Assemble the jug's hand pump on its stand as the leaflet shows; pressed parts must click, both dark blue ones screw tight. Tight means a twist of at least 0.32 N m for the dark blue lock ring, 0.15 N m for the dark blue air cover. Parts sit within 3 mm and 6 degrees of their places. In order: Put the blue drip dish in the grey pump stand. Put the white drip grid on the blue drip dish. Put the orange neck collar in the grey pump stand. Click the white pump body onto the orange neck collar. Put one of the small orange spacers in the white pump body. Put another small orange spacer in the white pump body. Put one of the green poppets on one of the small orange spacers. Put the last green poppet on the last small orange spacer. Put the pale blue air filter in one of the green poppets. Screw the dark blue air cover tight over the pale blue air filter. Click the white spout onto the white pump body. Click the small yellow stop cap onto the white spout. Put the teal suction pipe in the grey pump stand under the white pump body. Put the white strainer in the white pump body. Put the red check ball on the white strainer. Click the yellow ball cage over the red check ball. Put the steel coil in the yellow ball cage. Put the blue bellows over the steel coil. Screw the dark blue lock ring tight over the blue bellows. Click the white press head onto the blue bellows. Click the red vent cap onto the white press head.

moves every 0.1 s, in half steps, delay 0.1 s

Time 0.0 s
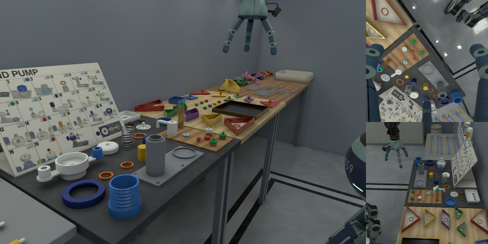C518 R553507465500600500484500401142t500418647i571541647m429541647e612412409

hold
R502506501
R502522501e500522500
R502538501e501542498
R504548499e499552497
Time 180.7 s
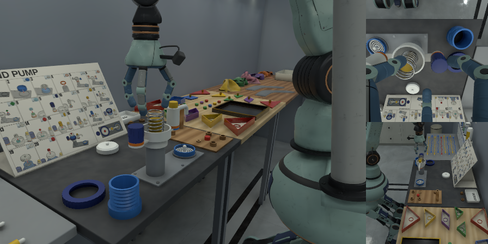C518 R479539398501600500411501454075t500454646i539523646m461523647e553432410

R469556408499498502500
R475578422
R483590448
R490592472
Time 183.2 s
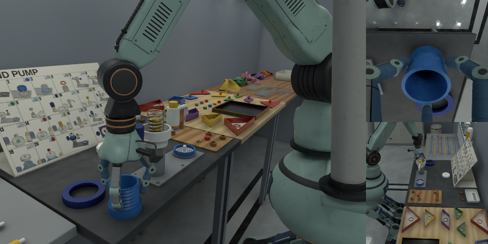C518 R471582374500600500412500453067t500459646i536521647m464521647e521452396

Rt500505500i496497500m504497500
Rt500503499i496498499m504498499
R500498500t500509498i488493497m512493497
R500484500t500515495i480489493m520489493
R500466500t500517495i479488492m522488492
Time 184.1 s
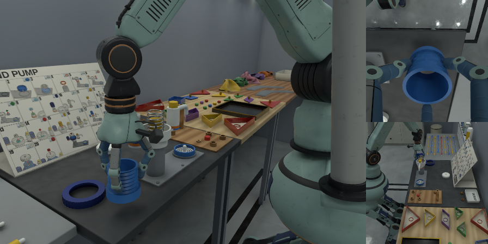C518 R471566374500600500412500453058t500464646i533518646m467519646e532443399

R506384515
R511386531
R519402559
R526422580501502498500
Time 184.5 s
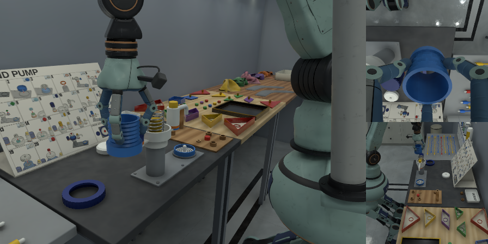C518 R472544377499600500412499453058t500464646i533518646m467519646e543436403

R531444597
R535466606
R537482607
R534492595
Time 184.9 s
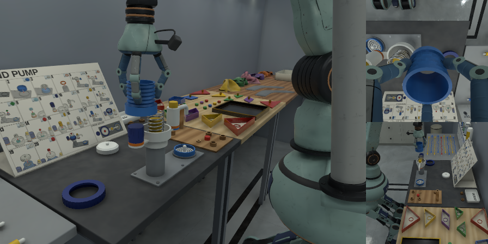C518 R479530398500600500411500454058t500464646i533518646m467519646e557430410

R521510566
R508526532
R503520511
R501506503
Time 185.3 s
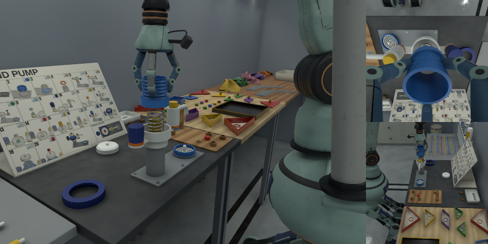C518 R484532413500600500411500454058t500464646i533518646m467519646e562429412

hold
hold
R500512500
R499522502
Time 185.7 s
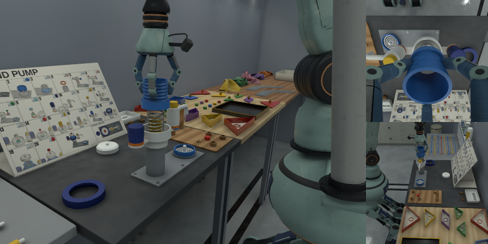C518 R484533413500600500411500454058t500464646i533518646m467519646e561429413

R499522502
R500518500
R502526501
R500536500
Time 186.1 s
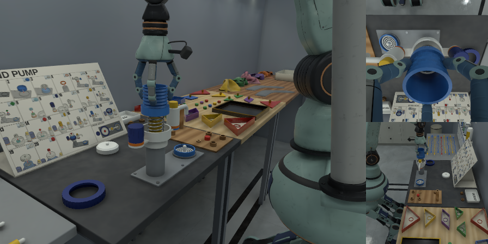C518 R484537413500600500411500454058t500464646i533518646m467519646e559430413

R500540500
R500538500i479489493m521488493
R500528500
R500518500
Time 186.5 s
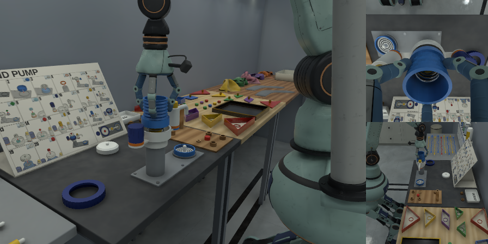C518 R484545413500600500411500454058t500464646i532518646m467519646e555431413

hold
hold
hold
R501510498
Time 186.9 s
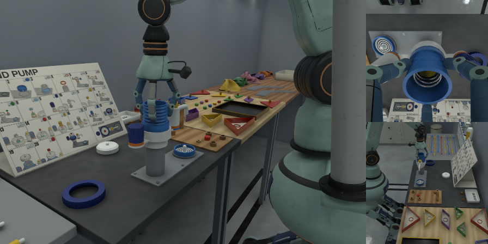C518 R484548413500600500411500454058t500464646i532519646m467519646e553432413

R501520498
R500520500
R499514502
R500506500
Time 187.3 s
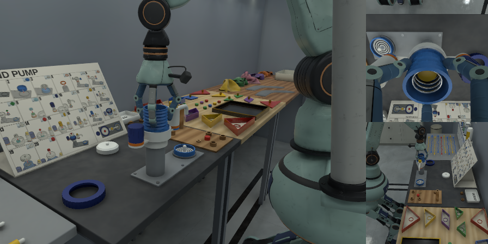C518 R484551413500600500411500454058t500464646i532519646m467519646e551433413

hold
R500500500
hold
Rt500512497i484492495m516491495
Rt500504499i494497499m506497499
Rt500499500i501500500m499501500
Rt500497500i503501500m497501500
Rt500495500i504502500m496502500
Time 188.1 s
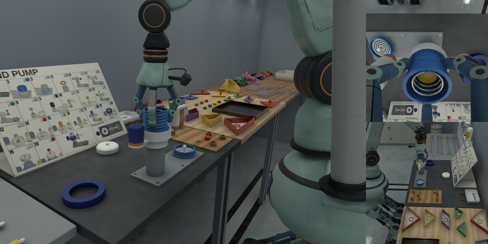C518 R484552413500600500411500454061t500462646i533519646m466519647e551433413

Rt500483500i514509500m486508500
Rt500478500i518511500m482511500
Rt500484500m486508500
Ri507504500
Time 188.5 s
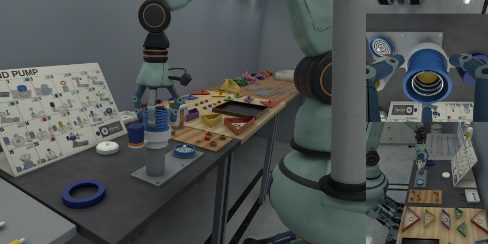C518 R484552413500600500411500454090t500446647i546526647m454526647e551433413

hold
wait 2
R500498500
R500482500
R498462499
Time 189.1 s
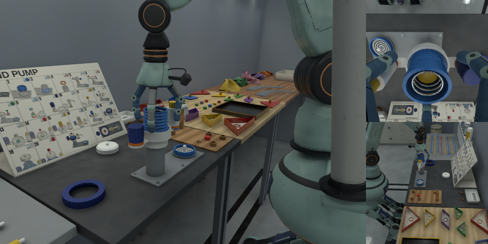C518 R484552413500600500411500454105t500439647i553530647m447530647e551433413

R497442497
R489432490500498500500
R461450472500486500500
R431478452498470499500
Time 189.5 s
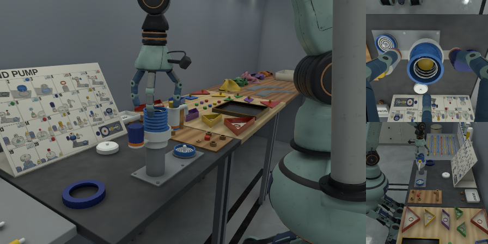C518 R483540412500600500412500453105t500439647i553530647m447530647e557431413

R411498439498454499500
R402508432500442500500
R403520430500438500500
R409532432499436502500
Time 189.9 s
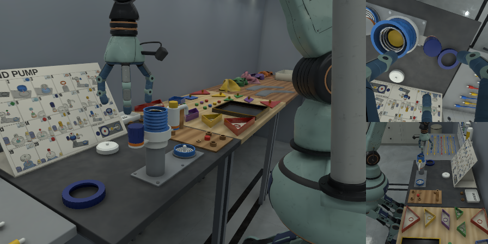C518 R466538400501600500431501428105t500439647i553530647m447530647e543436409

R418556442499436502500
R433580453499436502500
R454602468497436501500
R475612481497438501500
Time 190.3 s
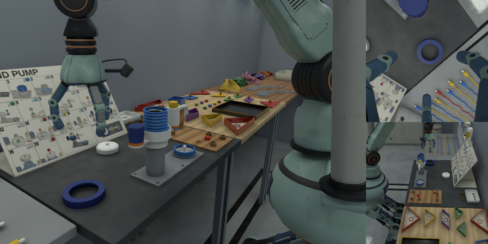C518 R448549387501600501472501404105t500439647i553530647m447530647e524449402

R491614495499444502500
R500604500499454502500
R502580501499474502500
R502554501499490502500
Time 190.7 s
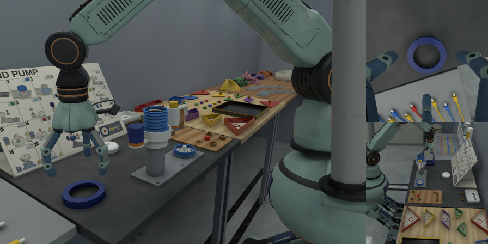C518 R445573384501600500514500401105t500439647i553530647m447530647e514460400

R499524502
R499506502
R500500500
hold
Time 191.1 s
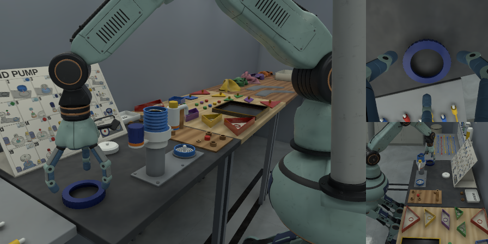C518 R445580384500600500519500402105t500439647i553530647m447530647e511463400

R500502500
R500516500
R500530500
R500536500
R500532500
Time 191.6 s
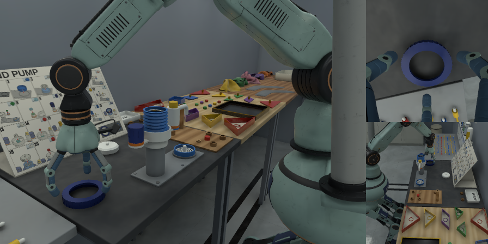C518 R445585384500600500518500402105t500439647i553530647m447530647e509466399

R502520501
hold
hold
hold
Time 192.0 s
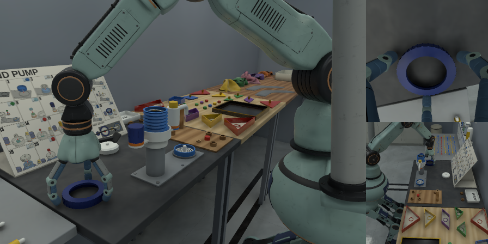C518 R445588384500600500518500402105t500439647i553530647m447530647e508468399

R498500499t500507500i496498500m504498500
R498502499
R500502500t500505500m504498500
Rt500501500i496498500m504498500
Ri496498500m504498500
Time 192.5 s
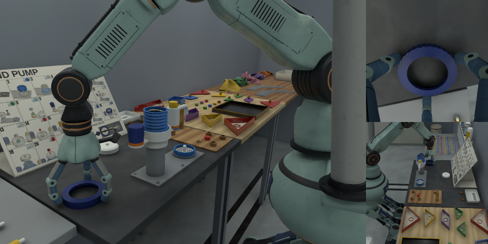C518 R445589384500600500518500402096t500446647i549529647m451528647e508468399

Rt500496500i496498500m504498500
Rt500498500i500499500m501500500
R500498500t500508500i489493499m512494499
R500486500t500519498i478487496m522487496
R500470500t500524497i470483493m530483493
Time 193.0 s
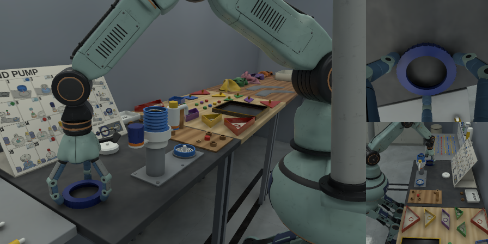C518 R445588384500600500518500402092t500444647i546526647m454526647e508468399

R500444500500494500500
R500422500500486500500
R500402500500478500500
R502390501500470500500
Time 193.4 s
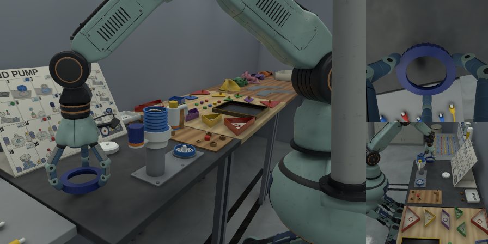C518 R445577384500600500523500403088t500446646i545525646m456526646e513462400

R510388508501464498500
R520392515501464498500
R539404528500464500500
R558416542500464500500
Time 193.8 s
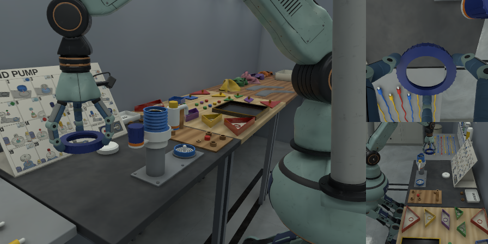C518 R447553386500600500547500412088t500446646i545525646m456526646e523450402

R573438553501466498500
R585456562501464498500
R588472565501464498500
R592480566501466498500
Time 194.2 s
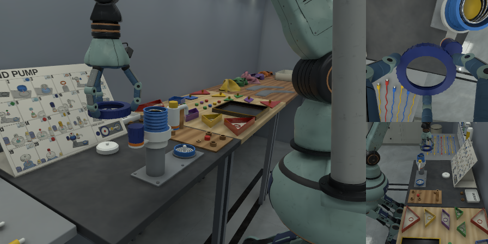C518 R462538397499600500569500428088t500446646i545525646m456526646e541437408

R589490563501472498500
R579500555501480498500
R553514538501488498500
R523524518
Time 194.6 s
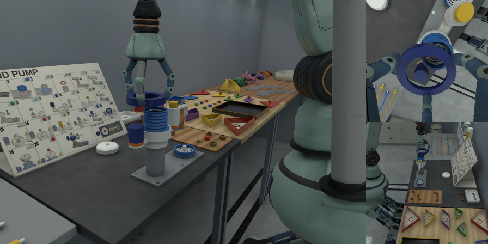C518 R481535410499600500583500444088t500446646i545525646m456526646e558430412

R506518506
hold
Ri471485494m528483494
hold
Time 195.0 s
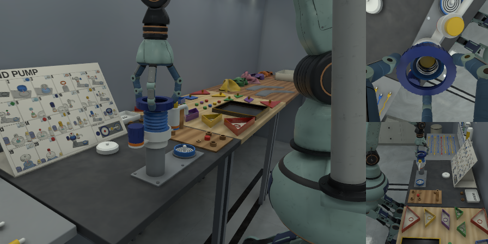C518 R484539413500600500584500446088t500446646i545525646m456526646e559430413

R500502500
R500512500
R502520501
R502520501
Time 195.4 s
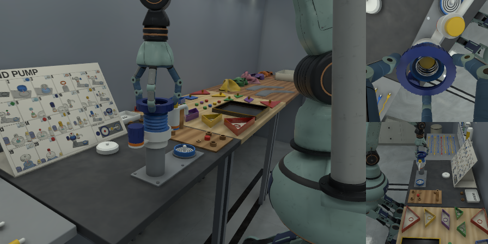C518 R484540413500600500584500446088t500446646i544526646m455525646e558430413

R503518499
R501516498
R498512499
hold
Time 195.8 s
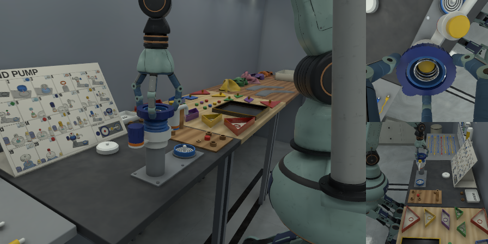C518 R485544413500600500584500446088t500446646i544526646m455525646e556431413

hold
hold
R500514500
R500528500
R500536500
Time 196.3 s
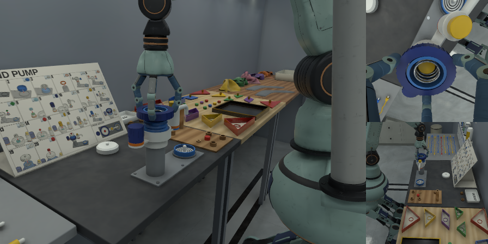C518 R485546413500600500584500446088t500446646i544526646m455525646e555431413

R501540498
R501532498
R500520500
R500510500
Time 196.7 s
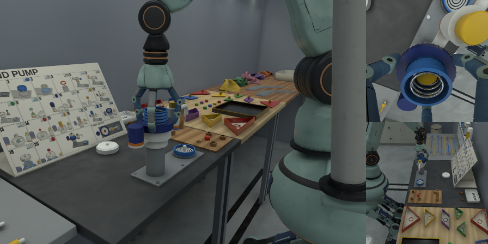C518 R485553413500600500584500446088t500446646i544526646m455525646e550433413

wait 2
Rt500517498i479488496m522487496
Rt500506500i493496500m508496500
Rt500499500i501501500m499500500
Rt500497500i502502500m497501500
Rt500496500i503502500m497502500
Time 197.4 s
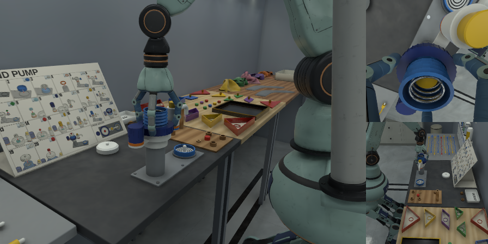C518 R485555413500600500584500446092t500444646i546527647m454527647e549434413

hold
Rt500499500m498501500
Ri502501500m498501500
Rt500501500
R500490500
R500480500
R500476500
